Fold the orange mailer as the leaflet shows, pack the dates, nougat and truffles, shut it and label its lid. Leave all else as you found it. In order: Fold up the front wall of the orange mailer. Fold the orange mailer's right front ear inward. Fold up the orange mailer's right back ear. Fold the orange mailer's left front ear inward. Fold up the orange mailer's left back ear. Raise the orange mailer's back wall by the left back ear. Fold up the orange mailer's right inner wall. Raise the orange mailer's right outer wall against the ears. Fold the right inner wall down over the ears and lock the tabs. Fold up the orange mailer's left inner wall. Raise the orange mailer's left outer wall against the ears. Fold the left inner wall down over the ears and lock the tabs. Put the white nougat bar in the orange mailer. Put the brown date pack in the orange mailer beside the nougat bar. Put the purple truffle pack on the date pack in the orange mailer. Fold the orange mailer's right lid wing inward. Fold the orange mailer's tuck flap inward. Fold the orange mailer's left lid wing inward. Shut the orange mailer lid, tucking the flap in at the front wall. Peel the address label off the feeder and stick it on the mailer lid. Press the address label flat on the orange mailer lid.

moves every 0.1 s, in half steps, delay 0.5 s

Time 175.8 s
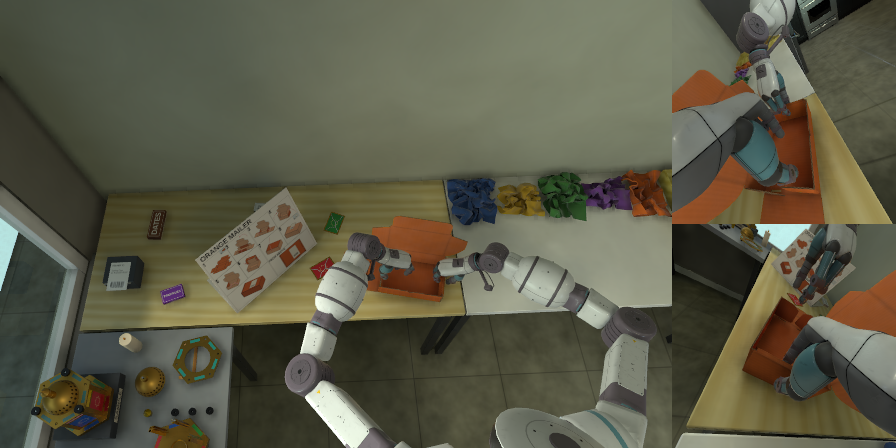C562 R597926423493600501403493522007t521538653i524577655m508554593e716859352 L551908421503600497401503488032t522479653i522406654m509446592e479862322

L505556506
L502544501t500502500i500498500
L500536500t500504500i500496500
L500528500t500504500
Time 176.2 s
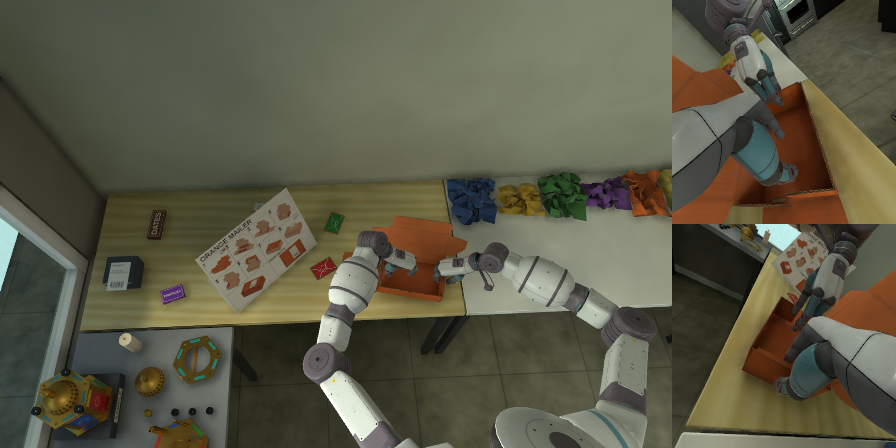C562 R597926423493600501403493522007t521538653i524577655m508554593e716859352 L557926428500600499400500499034t521480653i521404654m509446593e491866329

L498522499i500496501
L498522499500500503500i499495501
Lt501502500i500494501
Li500492501
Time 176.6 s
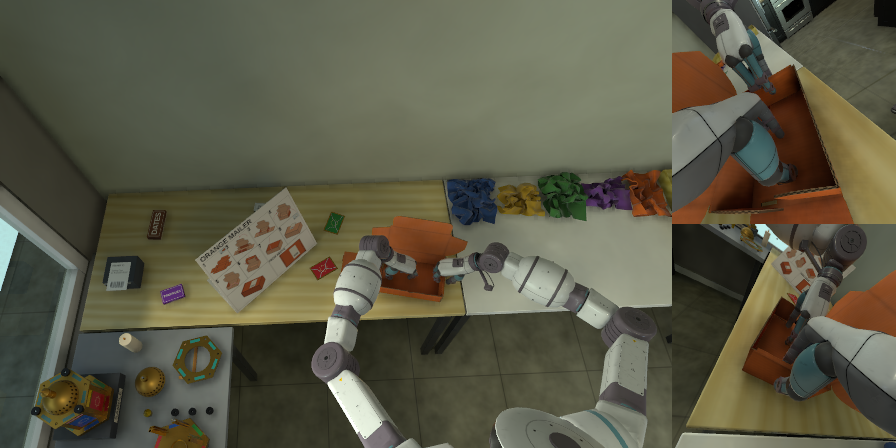C562 R597926423493600501403493522007t521538653i524577655m508554593e716859352 L558935429500600500400500500036t521481653i522404654m509446593e495869329

hold
Li499491501
R500500507 Li499490500
Lt501503500i499489500
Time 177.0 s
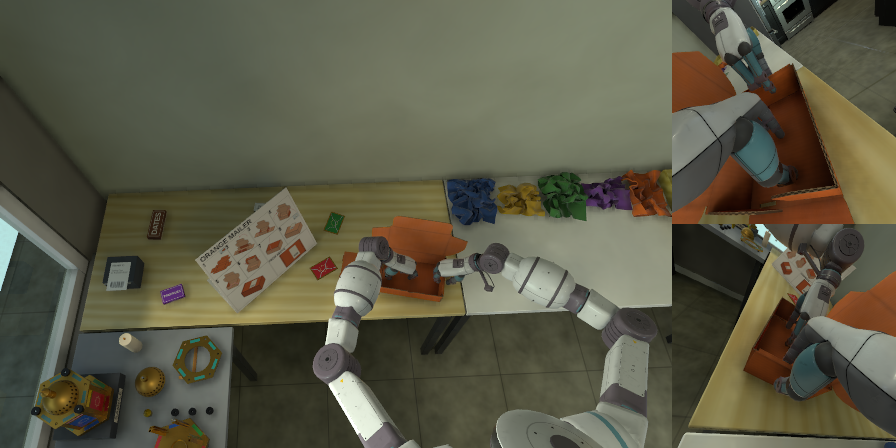C562 R597926423493600501403493522007t521538653i524577655m508554593e716859352 L558936429501600501400501500038t521483653i522404654m509446593e495870329

R500500507
Li499488501
R499500504
Lt500503501i499487501
R499506504t500502500i500499500
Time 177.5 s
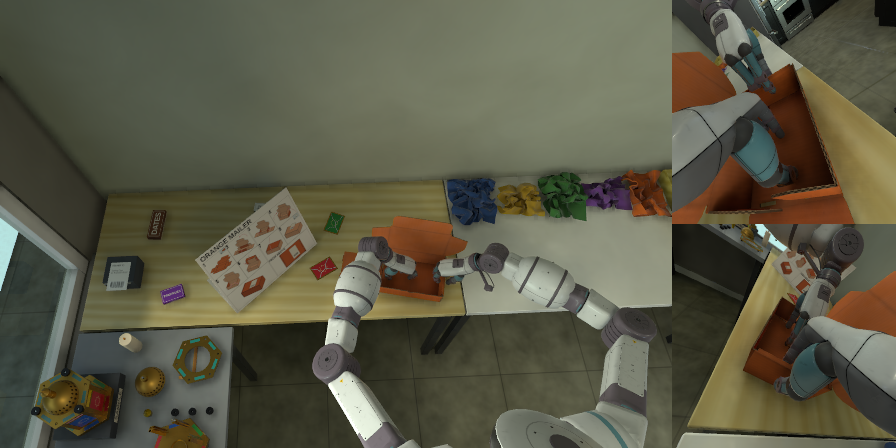C562 R597926423493600501403493522007t521538653i524577655m508554593e715859352 L557936429501600501400501500038t521483653i522403654m509446593e495870329

R500514503t501506499i501495499m500500498 Li499487500
R500520503t500502500i500499500m501500500 Li499487500
R499520504499500502500t500504499i500497499m500500499e500502500 L503522500
R502526504t500499500i500501500m500500502 Li499486500
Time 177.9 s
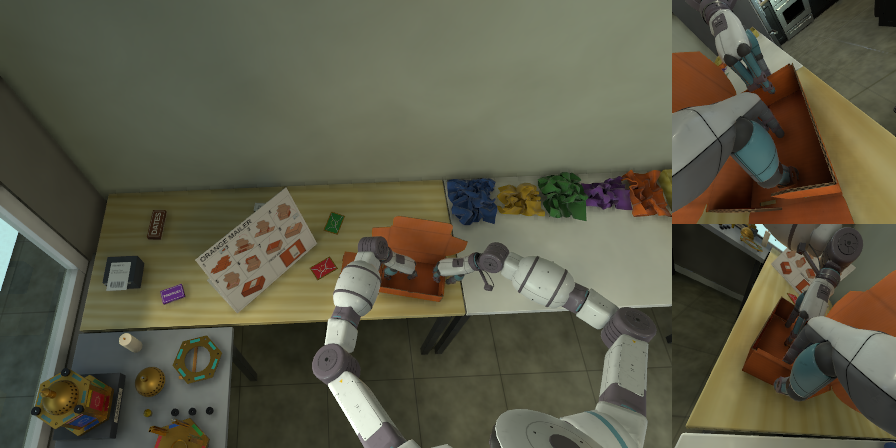C562 R597925423493600501403493522007t521538653i524577655m508554593e715859352 L557936429502600501400502500040t522485653i522402655m509446593e495870329

R505532504499500502500
R505534504m500501504
Rm500501505 Lt500500499i500494499
Rm500500507 Lt501492499i501506499m500500498
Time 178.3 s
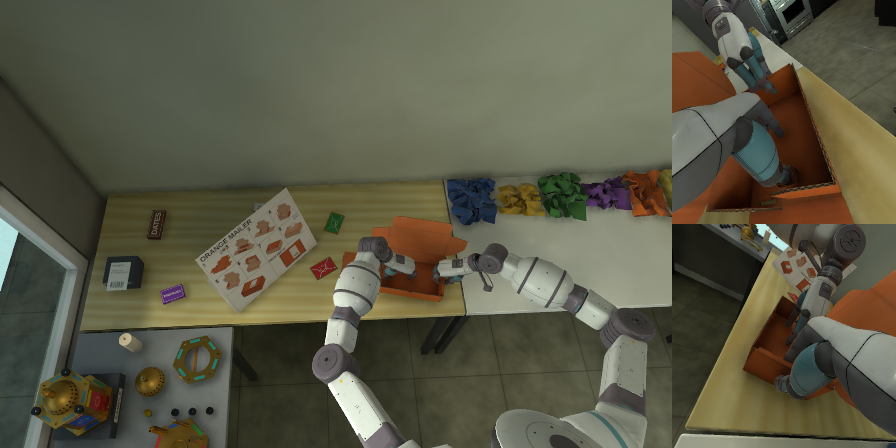C562 R597927423492600502403492522002t522542653i524574654m509554590e715860352 L557935429501600501400501500041t522485654i521401655m509446593e495870329

Rm500500509 Lt501484498i502515499m500501496
Lt502479498i503520499
Rt499501500m500500510 Lt501487499i502516499m500500496
Rm500500510 Lt500500501i501509499m500500496
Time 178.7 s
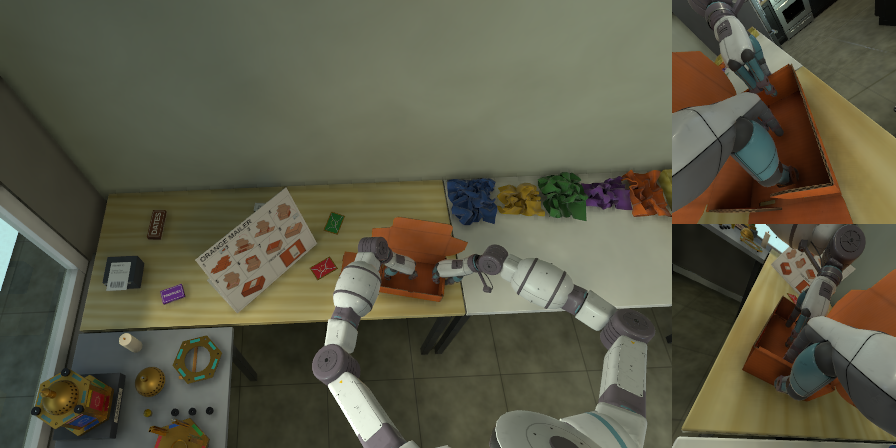C562 R596928423491600503403491522004t522541653i524575654m509555587e715860352 L557935429501600501400501500043t521485654i521397655m509446593e495870329

Lt499515501i500496500m500499504
Rm499501509 Lt499518502i500494501
Rt501500500m499501510 Lt499520501i500493501
Lt499516501i500494501
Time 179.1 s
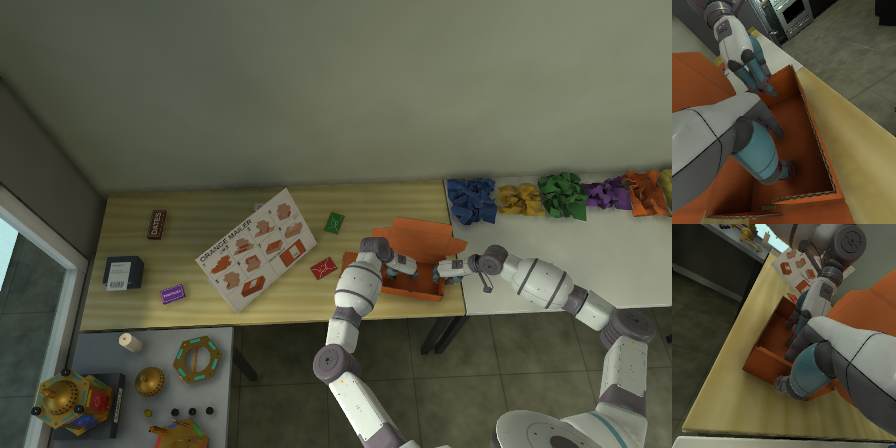C562 R597928423491600503403491522003t522541653i524575654m509555589e715860352 L559936429502600501400502500022t522468652i521404654m509447589e496870329

Rm499501511 Lt500511500
Lt500506500
R505528504m500502511 L498514503t500502499i501495500
R505520504495500496500m500502511 L499500504t500499500
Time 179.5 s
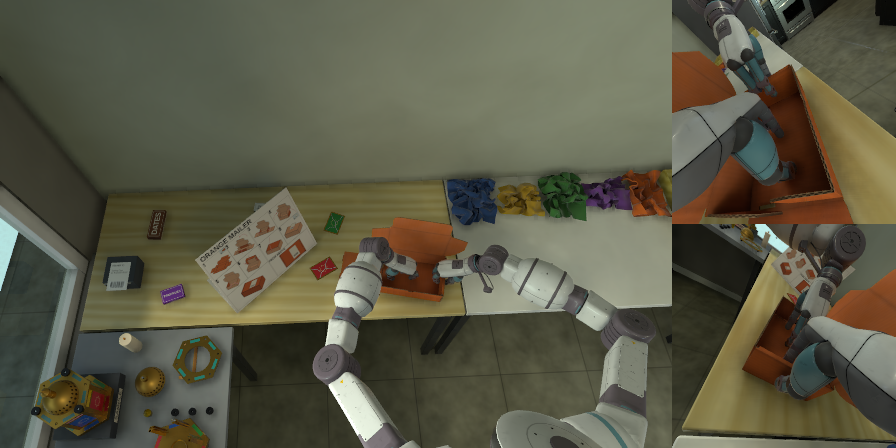C562 R597928423491600503403491522003t521541653i524575654m509554590e715860352 L558935429501600501400501500037t521481653i521402654m509446592e495870329

R503512502m500502511 L500474500t500495500e485480504
R502504504495500496500 L500440497t500494500e474468501
R502498504494500495500 L498416496t500494500i500503500e470464500
R500494500i499502500m500502504 L498418489e473470500
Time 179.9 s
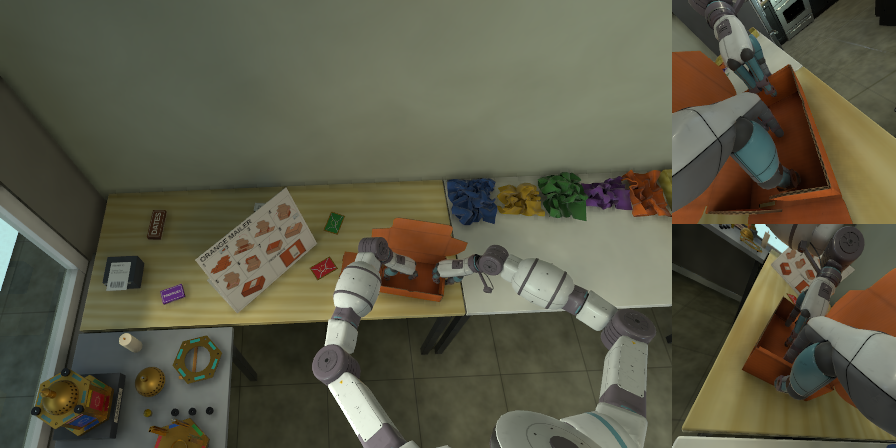C562 R597928423491600503403491522002t522541653i524575654m508553591e715860352 L557936429501600501400501500049t521492653i521400655m509446593e495870329

R500494497497500498500t499504500m500501496 L490426487500498497500e470476493
Rt500505500m500500493 L472430484499498494500i500502500e463480483
Ri500502500 L450452480498494489500e454492468
Rt500504500 L430480477499492482500e447508453
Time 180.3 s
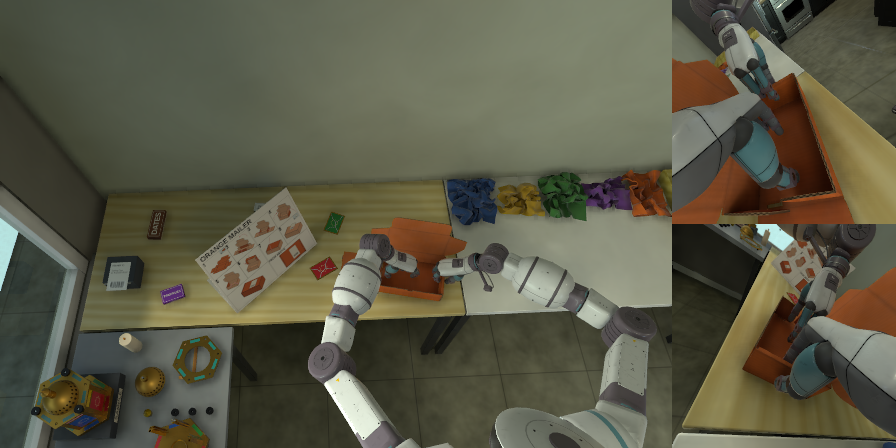C562 R597926424494600502403493522003t522541653i524575655m508554599e715859353 L557925428499600501400499500045t521486653i522396655m509446593e490865329

R500504500498498499500t500504500 L415498477501490478500
R499502502498494499500t500504500i500502500 L414502476501490478500
R497504500500490500500t500504500 L414502476501490478500
R498504499500484500500t501506498i501494499m500500498 L416504475501490478500
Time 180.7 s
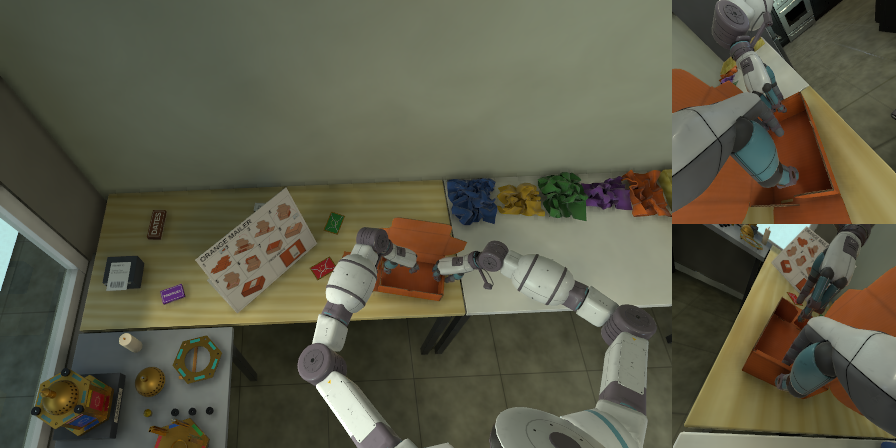C562 R597925424495600501403494522000t521546653i524577654m508555594e715858353 L552910425503600501400503498041t521484653i522400655m509446593e482861325

R500504500500480500500t502516493i503482495m500499496 L416504475500490480500e461510446
R499504502500480500500t503525488i504472490 L415504477500490480500
R497504500500482500500t502526488m500500496 L413508480501492478500
R498504499500484500500t502525489m500500497 L416520482501492478500
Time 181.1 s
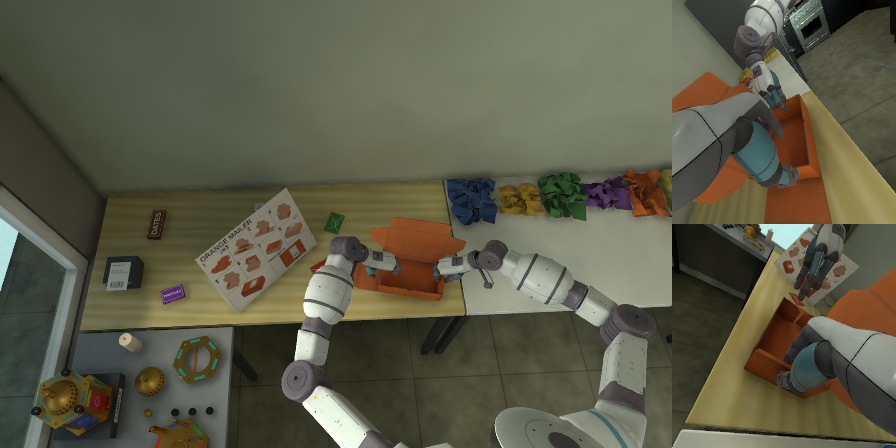C562 R597925424495600501402495518000t522549653i524579654m508555593e714858354 L535908420518598504402518491041t521484653i522400655m509446593e471865313

R498502499497488500500t501512495i502488496m500500499 L423534493502494477500
Rt501500500i500501500m500500502 L430550503504498478500
Rt501499500 L437566511503500480500
Rt500501500 L442568514503500480500
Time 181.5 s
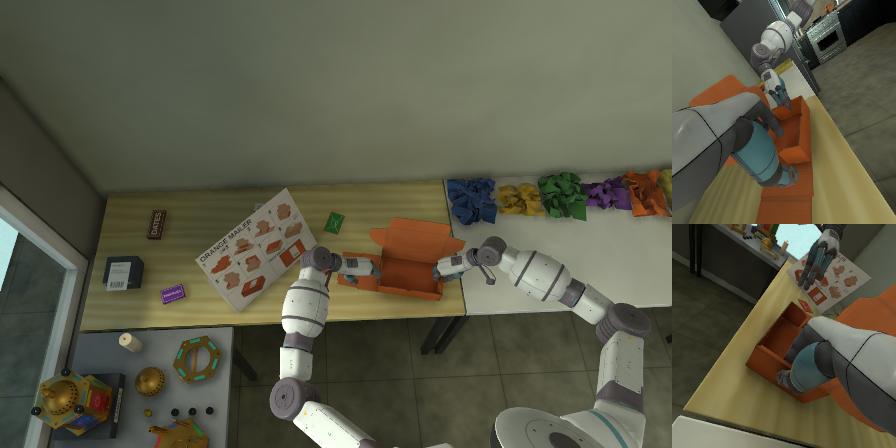C562 R597925424495600500400495505000t522552652i524575654m508554589e711859355 L518908415532595507407533484041t521484653i522400655m509446593e464867302

R503488500t500501500 L457550511502500484500e529502534
R503464500t500500499i500500499 L482526504
R503444500t500497500i499503500e512470507 L497504500
R504440498
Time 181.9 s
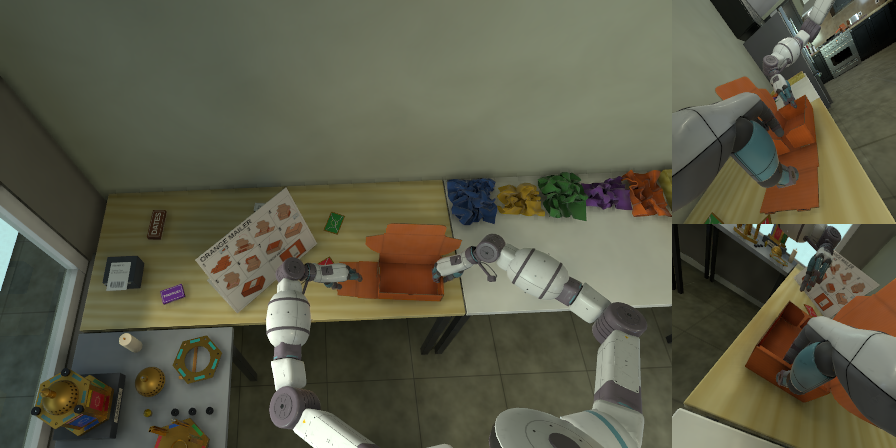C562 R596925424495600499400495500000t522550653i524577654m509554589e710859356 L503917416547588510414548483041t521484653i522400655m509446593e467872301

R502458497500500500500t500497500
R500482500t500496500i500501500m500500501
Rt500492500m500500502
Rm500500502
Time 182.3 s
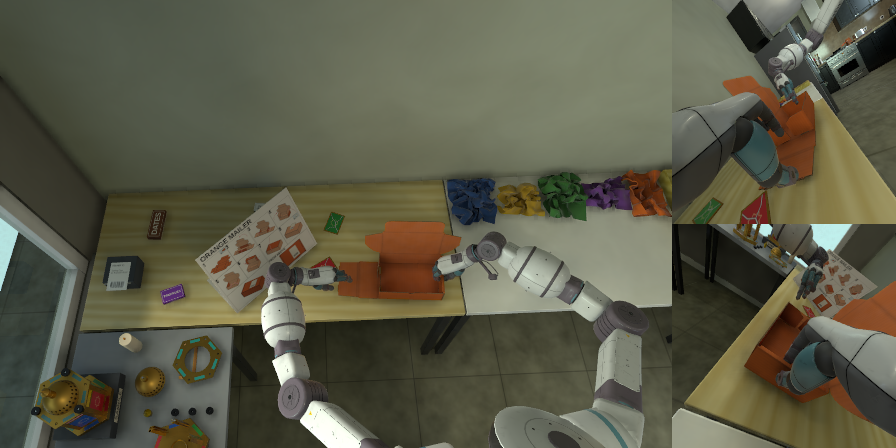C562 R597918424495600499400495500000t522549652i523578654m509554590e711856357 L498923417553584511418555484041t521484653i522400655m509446593e470872306

R500500500i500499501m500500502
Rt499497501 L500500500
Ri500498501
R501502496i500498500
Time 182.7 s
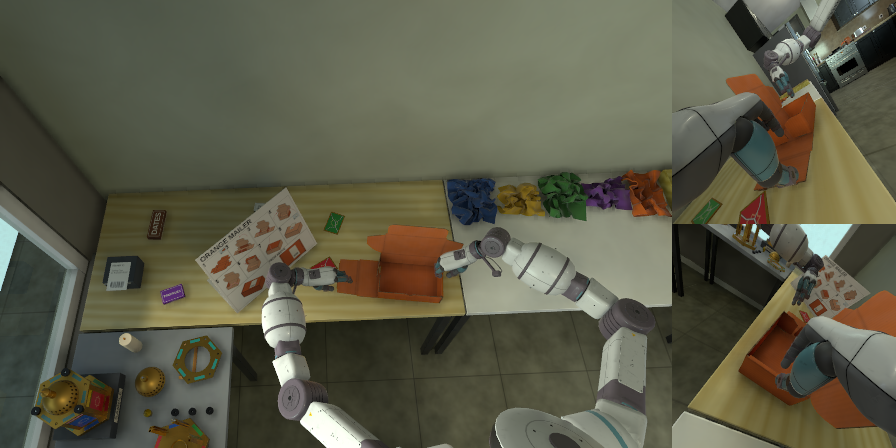C562 R597913424495600499400495500003t522544652i523580654m509554591e713854357 L498923417553584511417554484041t521484653i522400655m509446593e470872306

hold
hold
hold
hold
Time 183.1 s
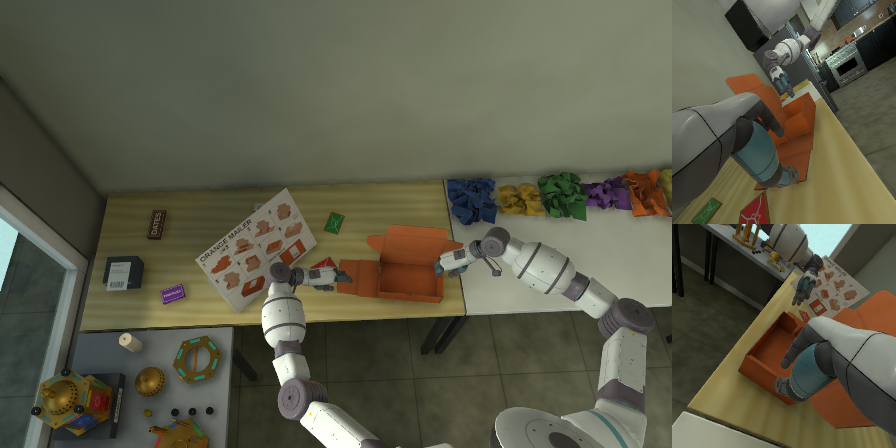C562 R597913424495600499400495500009t521538653i523579655m509554593e712853357 L498923417553584511417554484041t521484653i522400655m509446593e470872306

hold
hold
hold
hold
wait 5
